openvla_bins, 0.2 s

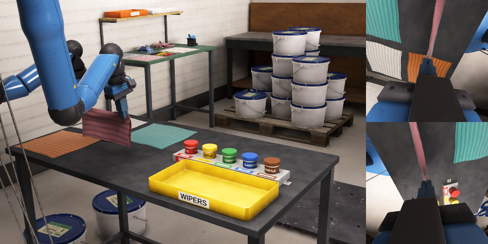R -212 -28 1624, 13 90 42, 58 -41 70, 2. L -371 -58 1738, 13 90 42, -58 41 -70, 2. Base. Camera 1485, -3 -95 -30

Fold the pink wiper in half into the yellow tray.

128 128 128 128 128 128 0 128 128 128 128 128 128 4 128 120 128
